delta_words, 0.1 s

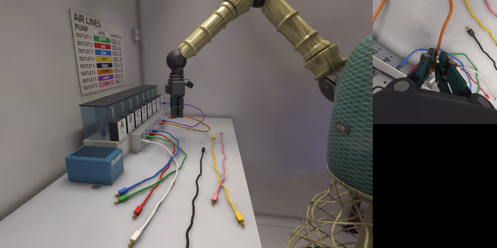R -42 229 923, 0 100 -1, 29 0 -96, 13. Base. Camera 379, 0 29 96, 100 -1 0

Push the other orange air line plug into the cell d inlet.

R left 35 up 10 away 36 cw 13 close 13 B500500500
